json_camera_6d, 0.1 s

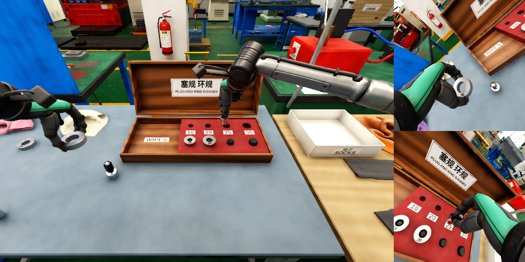R 92 -67 571, 1 75 66, 1 -66 75, 9, tips 15 35 124, 23 58 125, 5 61 126, -10 43 56, -22 42 51. L -322 16 447, -1 76 65, -5 65 -76, 50, tips 15 -13 124, 24 -78 125, 6 -78 125, -10 -43 56, -22 -42 50. Base. Head 0 33. Camera 449, 0 -75 -66
{"right": {"position": [0.092, -0.067, 0.571], "rotation": [-1.000, 0.000, 0.009, 0.007, -0.657, 0.754], "gripper": 0.009, "thumb": [0.015, 0.035, 0.124], "index": [0.023, 0.058, 0.125], "middle": [0.005, 0.061, 0.126], "ring": [-0.010, 0.043, 0.056], "little": [-0.022, 0.042, 0.051]}, "left": {"position": [-0.322, 0.016, 0.447], "rotation": [0.998, 0.042, -0.036, -0.054, 0.650, -0.758], "gripper": 0.050, "thumb": [0.015, -0.013, 0.124], "index": [0.024, -0.078, 0.125], "middle": [0.006, -0.078, 0.125], "ring": [-0.010, -0.043, 0.056], "little": [-0.022, -0.042, 0.050]}, "base": [0.000, 0.000, 0.000], "head": [0.001, 0.576]}

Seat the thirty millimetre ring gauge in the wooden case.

{"right": {"position": [0.103, -0.075, 0.591], "rotation": [-1.000, -0.002, 0.009, 0.008, -0.661, 0.750], "gripper": 0.000, "thumb": [0.015, 0.054, 0.116], "index": [0.022, 0.051, 0.123], "middle": [0.005, 0.049, 0.120], "ring": [-0.010, 0.043, 0.056], "little": [-0.022, 0.042, 0.051]}, "left": {"position": [-0.288, 0.010, 0.454], "rotation": [0.995, 0.070, -0.069, -0.098, 0.647, -0.756], "gripper": 0.035, "thumb": [0.016, -0.036, 0.120], "index": [0.023, -0.067, 0.124], "middle": [0.006, -0.066, 0.122], "ring": [-0.010, -0.044, 0.055], "little": [-0.022, -0.042, 0.050]}, "base": [0.000, 0.000, 0.000], "head": [0.002, 0.576]}
